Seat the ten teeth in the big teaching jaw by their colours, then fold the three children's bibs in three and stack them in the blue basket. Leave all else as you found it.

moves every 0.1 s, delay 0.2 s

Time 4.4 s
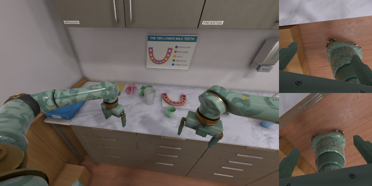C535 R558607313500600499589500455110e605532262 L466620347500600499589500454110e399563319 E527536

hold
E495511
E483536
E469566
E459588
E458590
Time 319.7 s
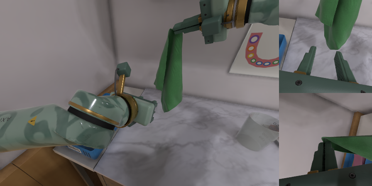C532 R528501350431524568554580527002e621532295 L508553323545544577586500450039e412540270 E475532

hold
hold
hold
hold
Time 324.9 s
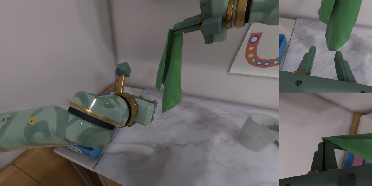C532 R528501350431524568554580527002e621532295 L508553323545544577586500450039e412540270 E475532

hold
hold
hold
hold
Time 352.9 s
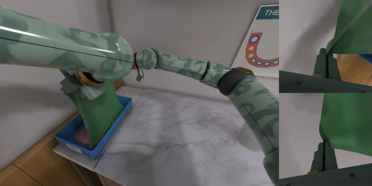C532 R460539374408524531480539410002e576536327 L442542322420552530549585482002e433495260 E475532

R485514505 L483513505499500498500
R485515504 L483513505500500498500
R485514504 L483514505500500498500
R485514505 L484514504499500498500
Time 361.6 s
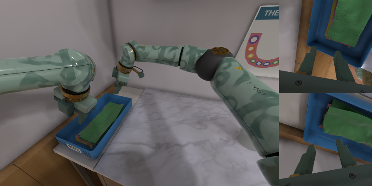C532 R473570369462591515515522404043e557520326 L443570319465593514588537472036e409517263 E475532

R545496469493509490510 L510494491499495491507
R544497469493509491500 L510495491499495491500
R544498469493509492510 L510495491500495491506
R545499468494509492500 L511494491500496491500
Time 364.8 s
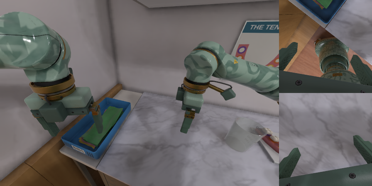C532 R542573322500600500465500406110e611538309 L458562299500600500600500508110e404501251 E475532

L500500500 E480520
E458542
E446554
E455546
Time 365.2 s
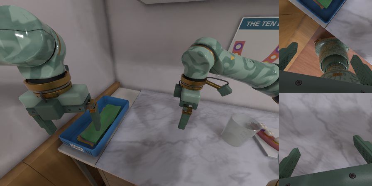C535 R536572325500600500472500404110e605537317 L453560297500600500599500515110e403500245 E471536

hold
hold
hold
hold
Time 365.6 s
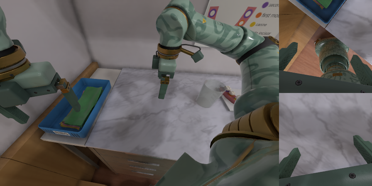C544 R521569331500600500487500401110e591534333 L444558291500600500596500530110e402497232 E463545

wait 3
B499499500
B497497500
B493494500
B490491500
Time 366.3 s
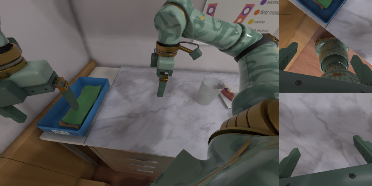C545 R521569331500600500487500401110e590534334 L443558290500600500595500530110e402497231 E462545

B487488500
B484485500
B481482501
B479480501
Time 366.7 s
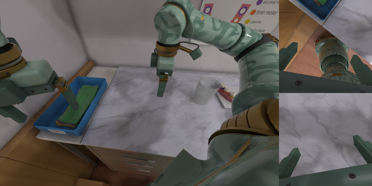C545 R521569331500600500487500401110e592534334 L443558290500600500595500530110e403497231 E462545

B476477500
B473475500
B471473500
B469471500
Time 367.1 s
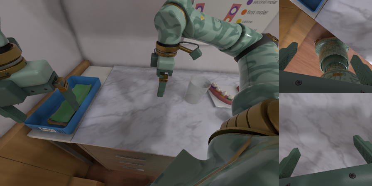C545 R521569331500600500487500401110e591534334 L443558290500600500595500530110e402497231 E462545

B467469501
B464467501
B463466500
B462464500
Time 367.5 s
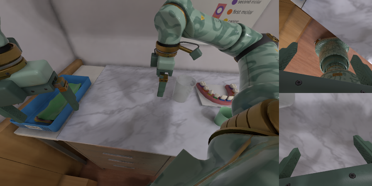C545 R521569331500600500487500401110e593534333 L443558290500600500595500530110e405497231 E462545

B461463500
B460463501
B459462501
B459461500
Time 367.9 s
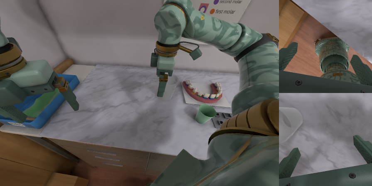C545 R521569331500600500487500401110e590534334 L443558290500600500595500530110e402497231 E462545

B459461500
B459462500
B459462501
B460463501
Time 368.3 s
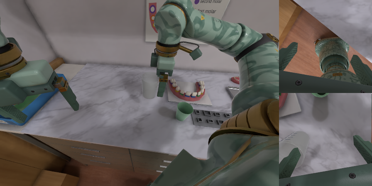C545 R520569331500600500487500401110e590534334 L443558290500600500595500530110e402497231 E462545

B461463500
B462464500
B463465500
B464467500
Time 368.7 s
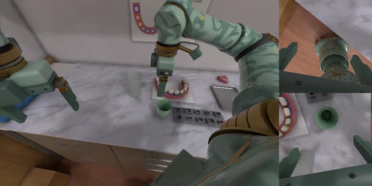C545 R521569331500600500487500401110e593534334 L443558290500600500595500530110e405497231 E462545

B466469501
B468470501
B470472500
B473475500
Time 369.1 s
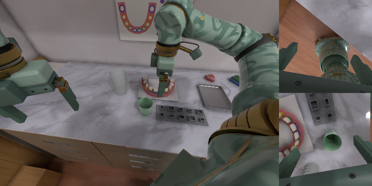C545 R520569331500600500487500401110e590534334 L443558290500600500595500530110e402497231 E462545

B475477500
B478479500
B480481500
B484485500
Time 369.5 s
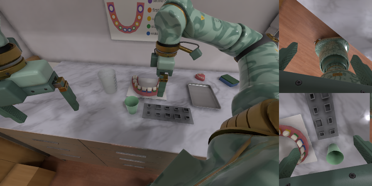C545 R521569331500600500487500401110e592534334 L443558290500600500595500530110e403497231 E462545

B486488501
B489490501
B493493500
B496496499
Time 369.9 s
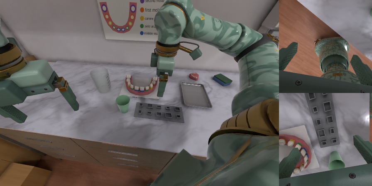C545 R521569331500600500487500401110e591534334 L443558290500600500595500530110e403497231 E462545

hold
hold
hold
hold
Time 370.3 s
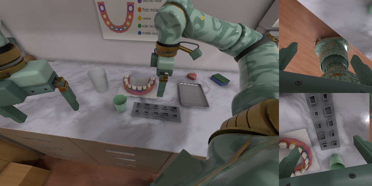C545 R521569331500600500487500401110e590534334 L443558290500600500595500530110e402497231 E462545

R501509500
R501519499
R502530499
R502537500500501500500
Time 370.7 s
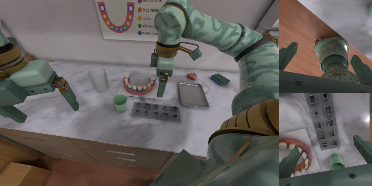C545 R521571331500600500487500401110e591535334 L443558290500600500595500530110e402497231 E462545

R502540500
R502540500
R503539500
R502539499
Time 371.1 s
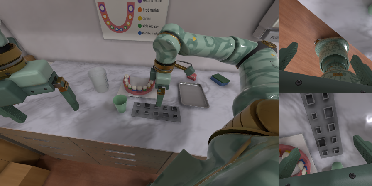C545 R521587331500600500487500401110e594541332 L443558290500600500595500530110e402497231 E462545

R501539499
R501539499
R501532500501501500500
R500524500
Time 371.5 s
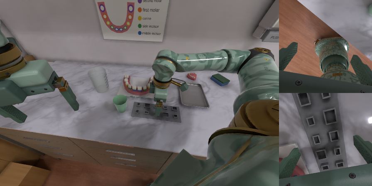C545 R522605331500600499486499401110e594546331 L443558290500600500595500530110e402497231 E462545

R500516500
R500510500
R500505500
hold
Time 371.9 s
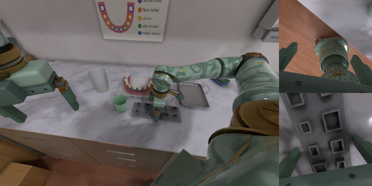C545 R522614331500600500485500401110e594548332 L443558290500600500595500530110e402497231 E462545

hold
R500500499500500500493
hold
R501500500501500500493
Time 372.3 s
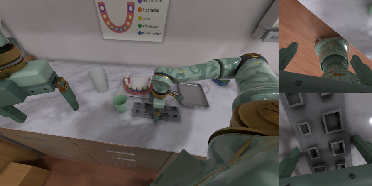C545 R522615331500600499486499401104e594548332 L443558290500600500595500530110e402497231 E462545

hold
R501500500500500500493
hold
R500500500500500500493
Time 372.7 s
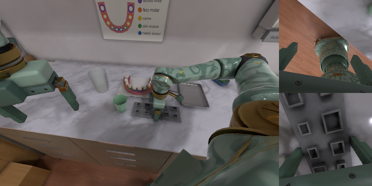C545 R522615331500600500486500401094e594548332 L443558290500600500595500530110e402497231 E462545

hold
hold
R500500500500500500504
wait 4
R500492500
R500483500
R500472499
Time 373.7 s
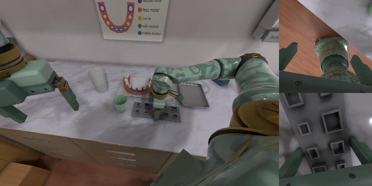C545 R522614331500600500486500401095e594548332 L443558290500600500595500530110e402497231 E462545

R501464498
R499461499
R498463499
R496464498
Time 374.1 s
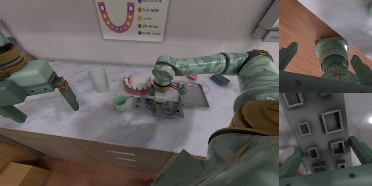C545 R522601331500600500486500401095e594544331 L443558290500600500595500530110e402497231 E462545

R494464497
R491464496e488487508
R489465496
R486466495
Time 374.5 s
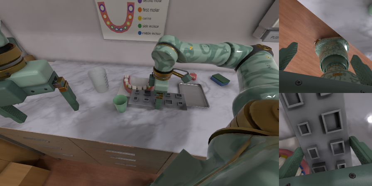C545 R520586330500600500486500401095e591540333 L443557290500600500595500530110e402497231 E462545

R486468494
R489473495
R492479497
R495488498
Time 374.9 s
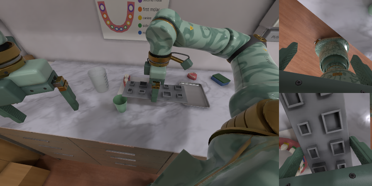C545 R515574328500600500486500401095e586536337 L444557290500600500595500530110e402497231 E462545

hold
hold
hold
B499499500
B498498500
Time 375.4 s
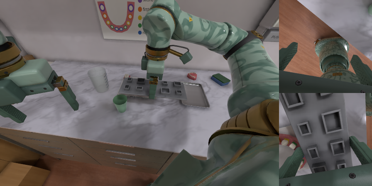C545 R513570328500600500486500401095e582533338 L444557290500600500595500530110e402497231 E462545

B496496500
B493493500
B491490500
B489488500
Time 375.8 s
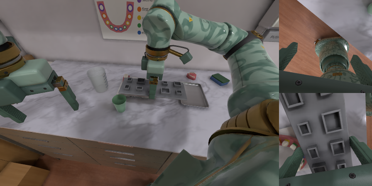C545 R513570328500600500486500401095e583533338 L444557290500600500595500530110e402497231 E462545

B486485500
B484483500
B482481500
B480479499
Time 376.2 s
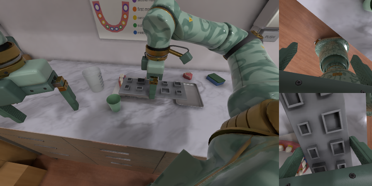C545 R513570328500600500486500401095e582533338 L444557290500600500595500530110e402497231 E462545

B477477499
B476475500
R501498499 B474472500
B472470500
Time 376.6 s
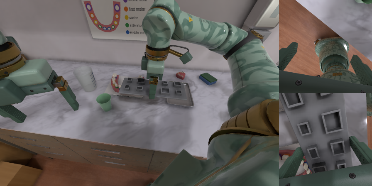C545 R513570328500600500486500401095e581533338 L444557290500600500595500530110e400497231 E462545

B470469500
B469468500
B468466499
B466464499
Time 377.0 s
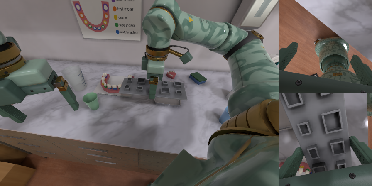C545 R513570328500600500486500401095e582533338 L444557290500600500595500530110e402497231 E462545

B465463500
B464462500
B463462500
B462461499
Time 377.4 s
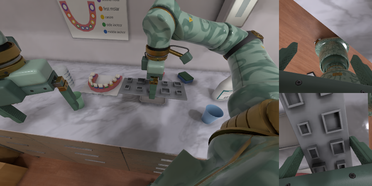C545 R513570328500600500486500401095e580533338 L444557290500600500595500530110e399497231 E462545

B462460499
B462459500
B461458500
B461459500
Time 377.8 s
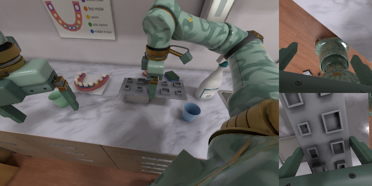C545 R513570328500600500486500401095e583533338 L444557290500600500595500530110e402497231 E462545

B460459499
B460458499
B461459500
B461459500
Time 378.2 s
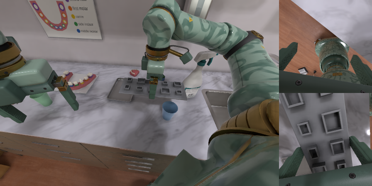C545 R513570328500600500486500401095e582533338 L444557290500600500595500530110e402497231 E462545

B462460500
B462460499
B463461499
B463461500
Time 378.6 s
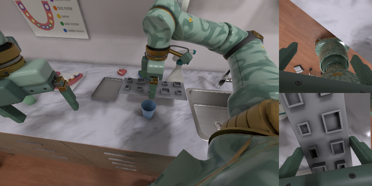C545 R513570328500600500486500401095e582533338 L443557290500600500595500530110e402497231 E462545

B465463500
B466464500
B467465499
B468467500
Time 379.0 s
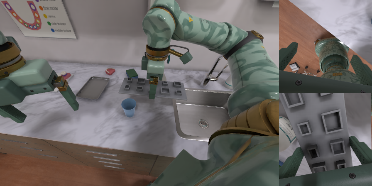C545 R513570328500600500486500401095e582533338 L444557290500600500595500530110e402497231 E462545

B470469500
B472471500
B473472499
B475474499
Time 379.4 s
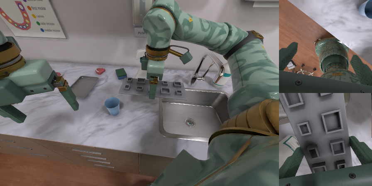C545 R513570328500600500486500401095e580533338 L443557290500600500595500530110e400497231 E462545

B477476500
B479478500
B481480500
B484482500
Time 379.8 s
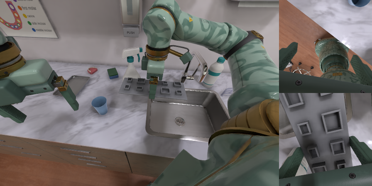C545 R513570328500600500486500401095e582533338 L444557290500600500595500530110e402497231 E462545

B486484500
B488487500
B490490500
B492492500
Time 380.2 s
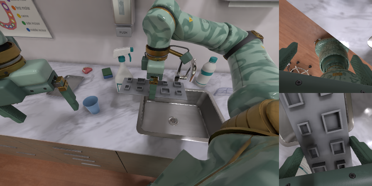C545 R513570328500600500486500401095e582533338 L443557290500600500595500530110e402497231 E462545

B495494500
B497497500
hold
B499499500
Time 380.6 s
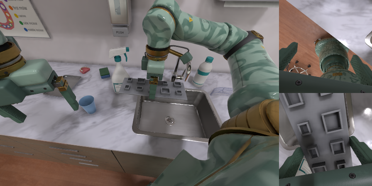C545 R513570328500600500486500401095e582533338 L443557290500600500595500530110e402497231 E462545

hold
B498498500
B497497499
B496496500
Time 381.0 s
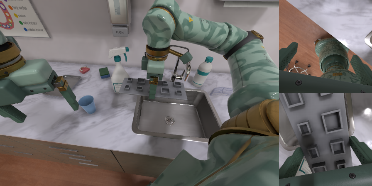C545 R513570328500600500486500401095e582533338 L444557290500600500595500530110e402497231 E462545

B496496500
B495495500
B495494500
B494494500
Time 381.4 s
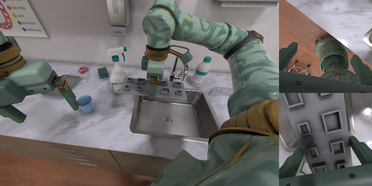C545 R513570328500600500486500401095e583533338 L444557290500600500595500530110e402497231 E462545

B494494500
B494493500
B493493500
B493492500
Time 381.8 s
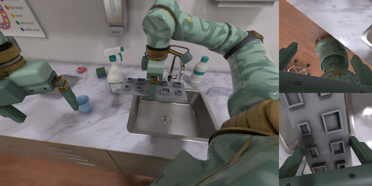C545 R513570328500600500486500401095e583533338 L444557290500600500595500530110e402497231 E462545

B493492500
B493492500
B492492500
B492492500
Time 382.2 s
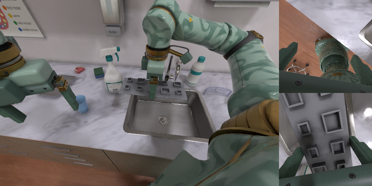C545 R513570328500600500486500401095e582533338 L444557290500600500595500530110e402497231 E462545

B492492500
B493493500
B493493500
B493493499
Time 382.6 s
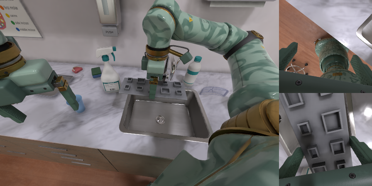C545 R513570328500600500486500401095e582533338 L443557290500600500595500530110e402497231 E462545

B494493500
B495494500
B495494500
B495495500
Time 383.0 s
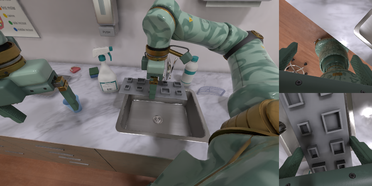C545 R513570328500600500486500401095e582533338 L443557290500600500595500530110e402497231 E462545

B495496500
B496497500
B497497500
B498497500
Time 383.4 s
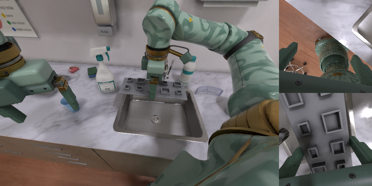C545 R513570328500600500486500401095e582533338 L443557290500600500595500530110e402497231 E462545

hold
hold
B499500500
hold
